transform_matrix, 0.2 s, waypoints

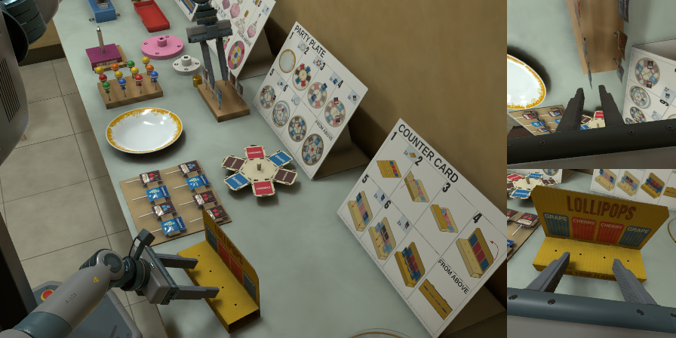R 558 -95 60, 59 53 -60, 67 -75 0, 86. L 453 608 139, 23 -36 -90, 85 53 0, 30. Base. Camera 814 -899 1091, -13 75 -65, 99 16 -1
right matrix: 0.450 0.667 0.594 0.558 0.401 -0.745 0.532 -0.095 0.798 -0.001 -0.603 0.060; gripper: 0.086
left matrix: -0.482 0.846 0.226 0.453 0.766 0.533 -0.361 0.608 -0.426 -0.001 -0.905 0.139; gripper: 0.030
base: 0.000 0.000 0.000

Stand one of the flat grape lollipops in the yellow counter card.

right matrix: 0.453 0.665 0.594 0.558 0.400 -0.747 0.531 -0.095 0.797 -0.003 -0.604 0.060
left matrix: -0.481 0.849 0.220 0.452 0.770 0.528 -0.357 0.613 -0.419 -0.002 -0.908 0.139
